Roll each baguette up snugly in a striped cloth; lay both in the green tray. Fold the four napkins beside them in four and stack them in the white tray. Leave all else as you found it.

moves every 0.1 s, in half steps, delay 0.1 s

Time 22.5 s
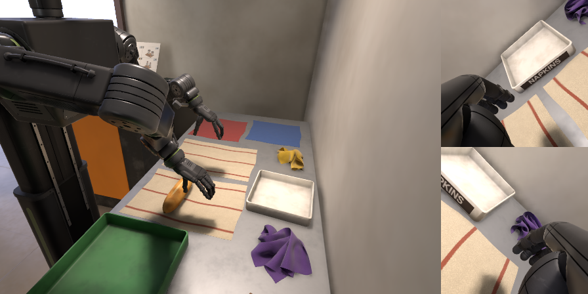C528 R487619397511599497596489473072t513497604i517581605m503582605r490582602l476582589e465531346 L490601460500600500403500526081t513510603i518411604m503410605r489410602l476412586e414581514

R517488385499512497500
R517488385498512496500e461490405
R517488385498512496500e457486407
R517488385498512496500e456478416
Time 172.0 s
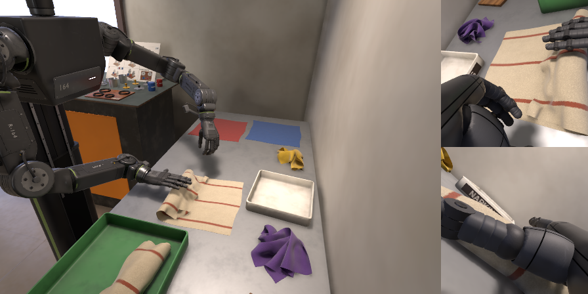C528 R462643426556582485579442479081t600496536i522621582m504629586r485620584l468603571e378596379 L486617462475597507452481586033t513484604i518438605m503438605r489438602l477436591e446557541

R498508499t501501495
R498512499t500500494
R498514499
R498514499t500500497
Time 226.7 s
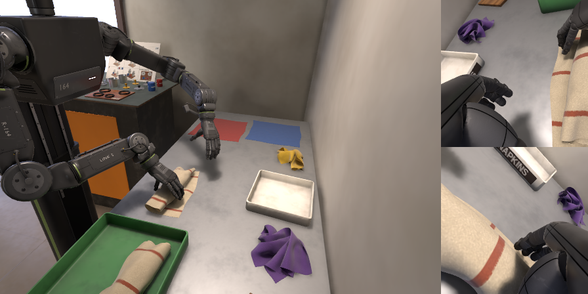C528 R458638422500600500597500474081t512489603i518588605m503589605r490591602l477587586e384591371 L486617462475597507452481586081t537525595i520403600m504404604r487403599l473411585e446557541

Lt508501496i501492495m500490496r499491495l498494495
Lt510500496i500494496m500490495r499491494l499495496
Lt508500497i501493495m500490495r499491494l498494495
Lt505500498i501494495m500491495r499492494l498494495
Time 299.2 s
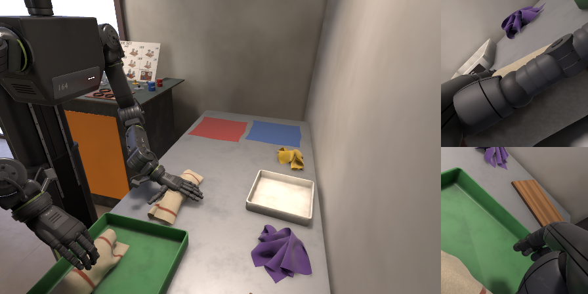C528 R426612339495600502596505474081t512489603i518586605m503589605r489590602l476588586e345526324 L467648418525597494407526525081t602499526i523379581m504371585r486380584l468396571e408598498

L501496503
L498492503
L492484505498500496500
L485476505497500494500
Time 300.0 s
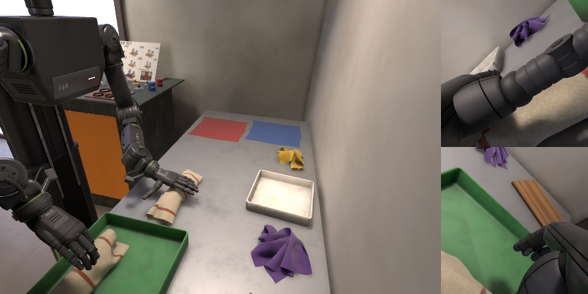C528 R426612339495600502596505474081t512489603i518586605m503589605r489590602l476588586e345526324 L462643420532594492409533525081t602499526i523379581m504371585r486380584l468396571e404599501

L440498518493500473500
L450506514493500477500
L466514510496500484500
L480520507
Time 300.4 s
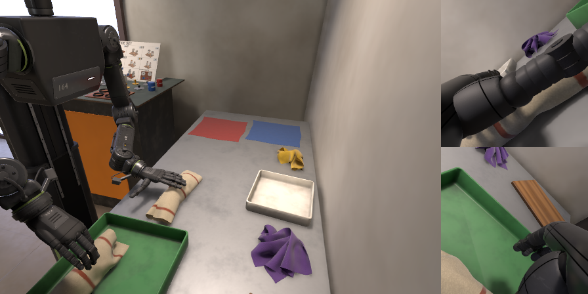C528 R426612339495600502596505474081t512489603i518586605m503589605r489590602l476588586e345526324 L454642422546588488415547523081t602499526i523379581m504371585r486380584l468396571e398599506

L491520504
L495516504
L498512503
L498508503
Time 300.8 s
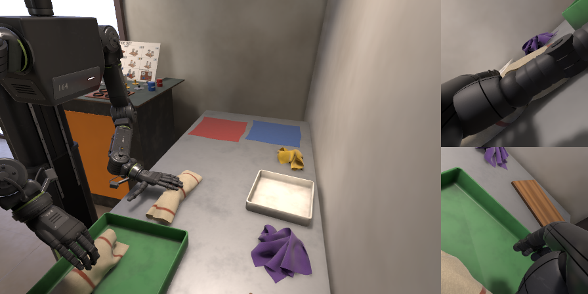C528 R426612339495600502596505474081t512489603i518586605m503589605r489590602l476588586e345526324 L452645423548587487416550523081t602499526i523379581m504371585r486379583l468396571e396600506

hold
L499504502
hold
hold
L504504500
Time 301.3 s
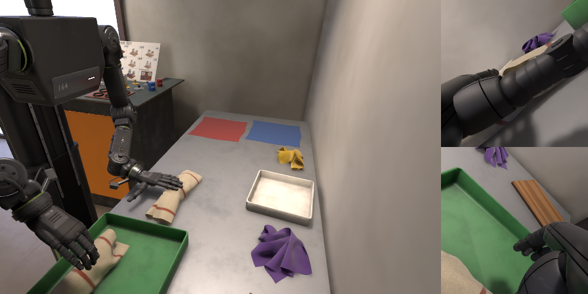C528 R426612339495600502596505474081t512489603i518586605m503589605r489590602l476588586e345526324 L452646423549587487417550523081t602499526i523378580m504371585r486378582l468396571e396600506

L510504499
L517504498500500504500
L521502496
L524502495501500505500
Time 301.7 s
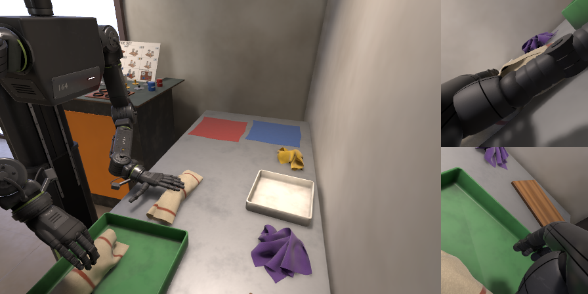C528 R425612339495600502596505474081t512489603i518586605m503589605r489590602l476588586e345526324 L454646422548587487416550523081t602499526i523378580m504371585r486378582l468395569e397600505

L524502495501500505500
L524502495501500505500
L524502495500500507500
L524500495
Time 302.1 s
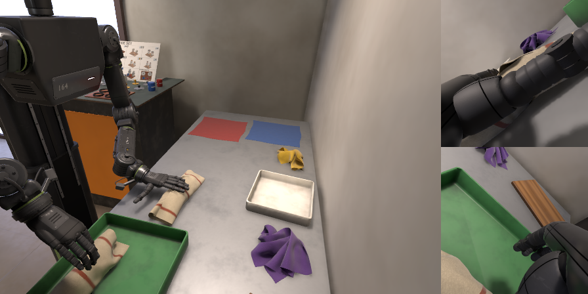C528 R426612339495600502596505474081t512489603i518586605m503589605r489590602l476588586e345526324 L458646421546588488415548523081t602499526i523378580m504371585r486380584l468395569e399599504

L523500497501500505500
L522500499500500504500
L520500498500500504500
hold
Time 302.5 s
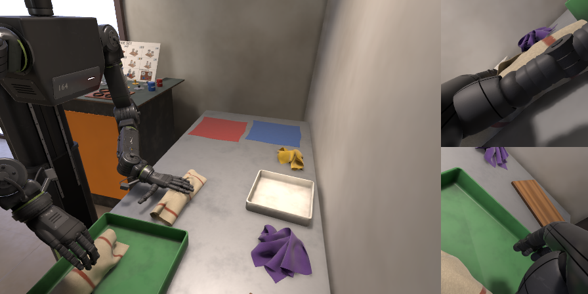C528 R426612339495600502596505474081t512489603i518586605m503589605r489590602l476588586e345526324 L462646420544589489414545524081t602499526i523378580m504371585r486380584l468396570e401599502

hold
hold
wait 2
L506500501501500503500
L513502498
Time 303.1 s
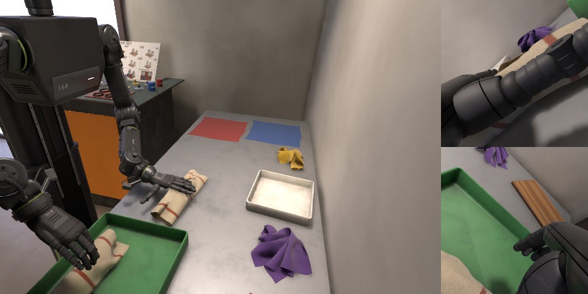C528 R426612339495600502596505474081t512489603i518586605m503589605r489590602l476588586e345526324 L463646420543590488414544524081t602499526i523378580m504371585r486380584l468396571e402599501

L518504497501500505500
L521504496
L525502496501498505500
L526502495501498505500
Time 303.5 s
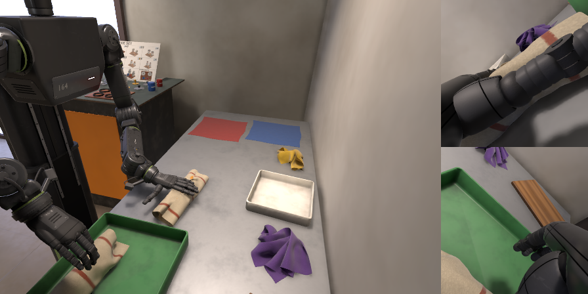C528 R426612339495600502596505474081t512489603i518586605m503589605r489590602l476588586e345526324 L465646419541591489413543524081t602499526i523378580m504371585r486380584l468396571e404599500

L526502495500500507500e524494486
L526502495500500507500e525494489
L525502496501500505500i499500500
L524504495501500505500
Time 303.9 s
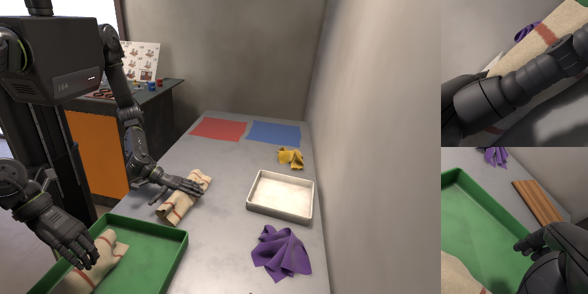C528 R426612339495600502596505474081t512489603i518586605m503589605r489590602l476588586e345526324 L470647418538592490411540524081t602499526i523379581m504371585r486380584l468396571e407598498

L524504495501500505500
L521506496500500507500i500501501
hold
L507506500i501501501
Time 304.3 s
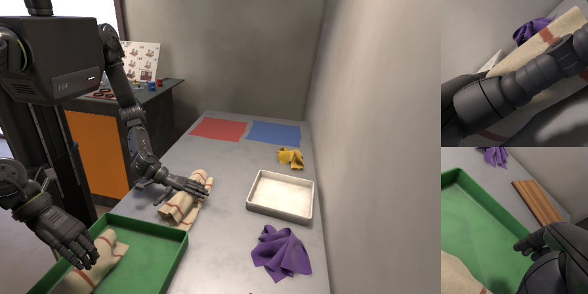C528 R425612339495600502596505474081t512489603i518586605m503589605r489590602l476588586e345526324 L474646417536593491410537524081t602499526i522379581m504371585r486380584l468396570e410597496

Li500502502
hold
Li500501501
hold
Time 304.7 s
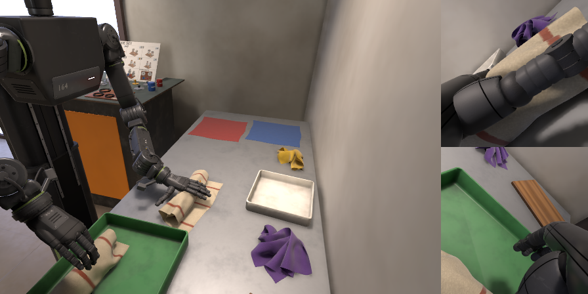C528 R425612339495600502596505474081t512489603i518586605m503589605r489590602l476588586e345526324 L475646417535593491410536524081t602499526i522381583m504371585r486380584l468396570e411597495

L501506503
L504508500501500503500
L512508500
L517510498501500505500
L523512497501500505500
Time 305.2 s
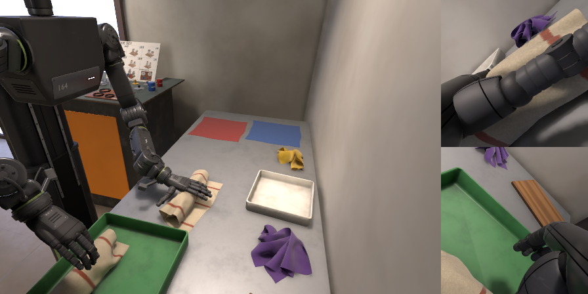C528 R425612339495600502596505474081t512489603i518586605m503589605r489590602l476588586e345526324 L476646416534594492409535524081t602499526i522381583m504371585r486380584l468396570e411597495

L525512496500500507500
L527514497500500507500
L527516497500500507500
L527516497502500508500
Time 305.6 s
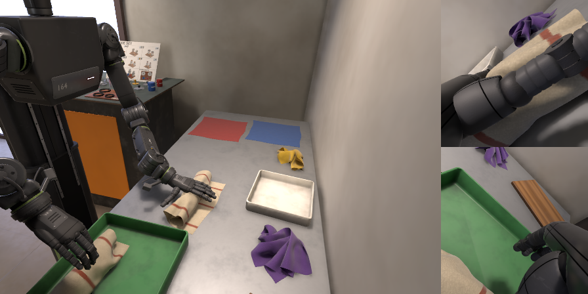C528 R425612339495600502596505474081t512489603i518586605m503589605r489590602l476588586e345526324 L479647415531595492408532525081t602499526i522381583m504371585r486380584l468396571e414596493

L525518496502500508500
L525520496502500508500
L524520498500500507500
L517528503501500510500
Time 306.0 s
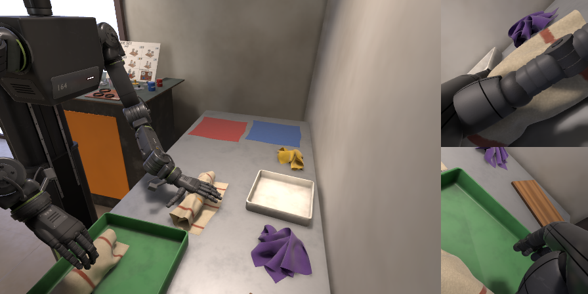C528 R425612339495600502596505474081t512489603i518586605m503589605r489590602l476588586e345526324 L483648414528596494408529525081t602499526i522381583m504371585r486380584l468396570e417594490

L514506499499500506500
Lt500501502
hold
L501506503
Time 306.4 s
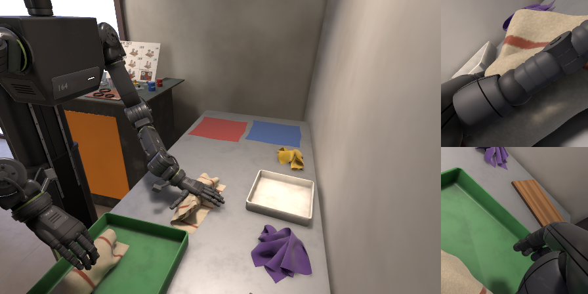C528 R425612339495600502596505474081t512489603i518586605m503589605r489590602l476588586e345526324 L485649414525597493407526525081t603499526i522381583m504371585r485380584l468397571e419594488

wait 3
L500502504
L498498503
L495488504
L492480505499500497500
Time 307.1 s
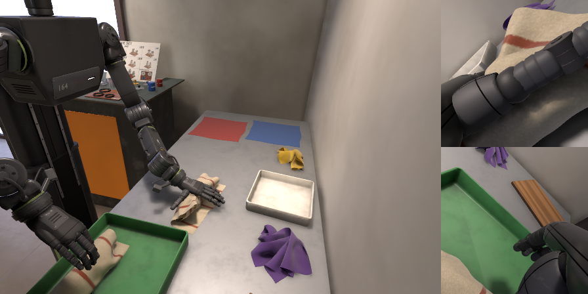C528 R426612339495600502596505474081t512489603i518586605m503589605r489590602l476588586e345526324 L486649414525597493407526525081t603499527i522381583m504371585r485380584l468397571e419594488

L482472508498500492500
L471468511497500489500e484510528
L456472516496500484500e472512535
L444476520495500481500e462516540
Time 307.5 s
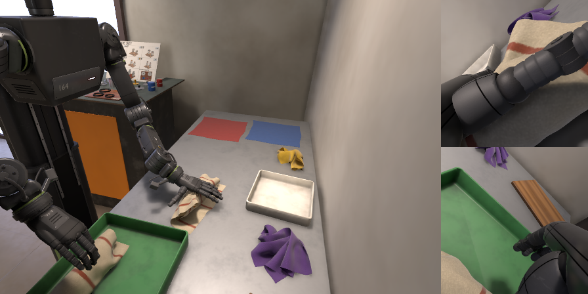C528 R426612339495600502596505474081t512489603i518586605m503589605r489590602l476588586e345526324 L483645414528596493407529525081t603499527i522381583m504371585r485380584l468397571e417595491

L437480521494500478500e453516540
L434482521494500475500e451516541
L438486519494500478500
L445488519495500481500
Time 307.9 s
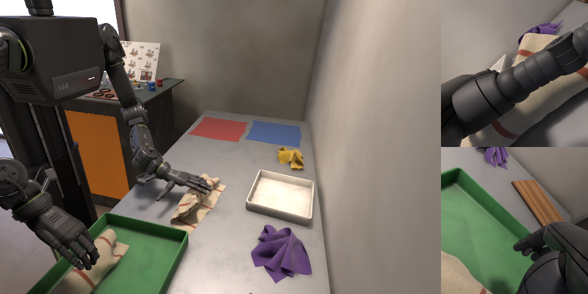C528 R426612339495600502596505474081t512489603i518586605m503589605r489590602l476588586e345526324 L474641417539592490412540524081t603499527i522381583m504371585r485380584l468397571e410597498

L460490513495500485500
L472494512497500489500
L484496507
L491498504499500497500
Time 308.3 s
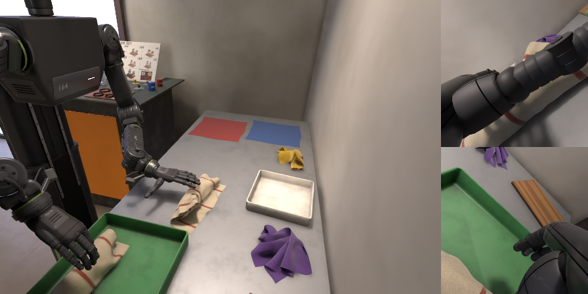C528 R426612339495600502596505474081t512489603i518586605m503589605r489590602l476588586e345526324 L467639420547587488416549523081t603499527i522381583m504371585r485380584l468397571e404599503

hold
hold
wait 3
L501500505
hold
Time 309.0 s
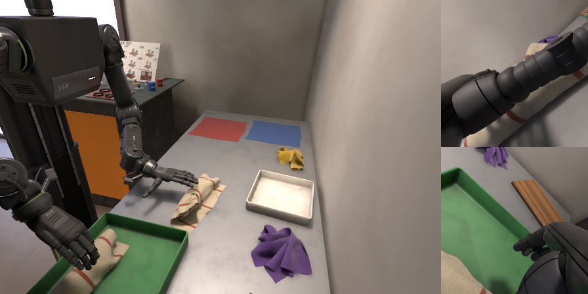C528 R426612339495600502596505474081t512489603i518586605m503589605r489590602l476588586e345526324 L466639420548587487416550523081t603499527i522381583m504371585r485380584l468397571e404599503

hold
hold
hold
L498502499
L499508497
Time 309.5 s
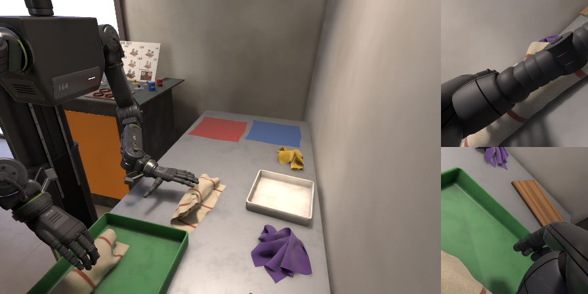C528 R426612339495600502596505474081t512489603i518586605m503589605r489590602l476588586e345526324 L466639420548587487416550523081t603499527i522381583m504371585r485380584l468397571e404599503

L500514493
L500522488
L498526487
L499526490
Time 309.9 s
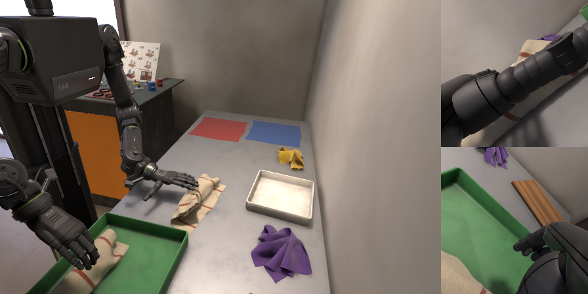C528 R426612339495600502596505474081t512489603i518586605m503589605r489590602l476588586e345526324 L466642419548587488416550523081t603499527i522381583m504371585r485380584l468397571e404599502

L500522493
L499516497
L498512499
L499510502
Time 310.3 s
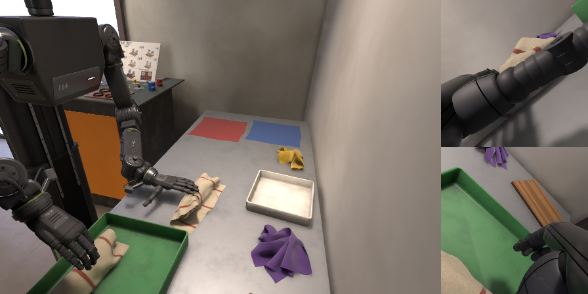C528 R426612339495600502596505474081t512489603i518586605m503589605r489590602l476588586e345526324 L466645417549587487416550523081t603499527i522380582m504371585r485379582l468397571e404599499

hold
hold
hold
L504504500
L510504499
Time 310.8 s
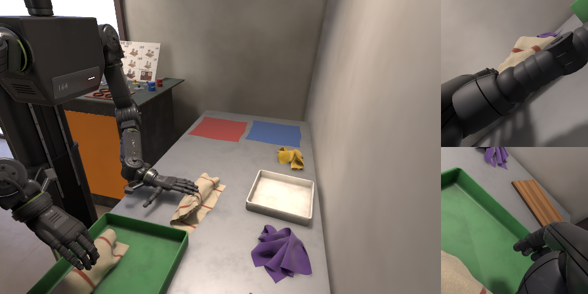C528 R426612339495600502596505474081t512489603i518586605m503589605r489590602l476588586e345526324 L466646417549586487417551523081t603499527i522378580m504371585r485378581l468397571e404599498

L517504498501500505500
L521504496
L524504495500500507500
L524504495500500507500
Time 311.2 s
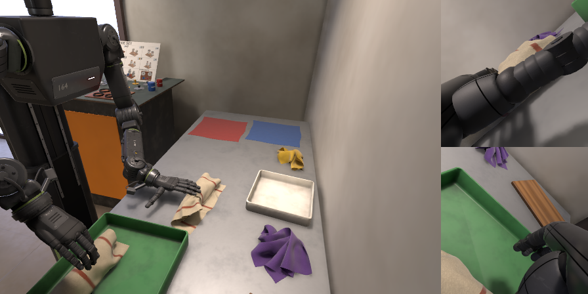C528 R425612339495600502596505474081t512489603i518586605m503589605r489590602l476588586e345526324 L469646417548587488416550523081t603499527i522378580m504371585r485377580l468396571e405598497

L523504497500500507500
L524504498502500508500
L525504496
L525504496502500508500
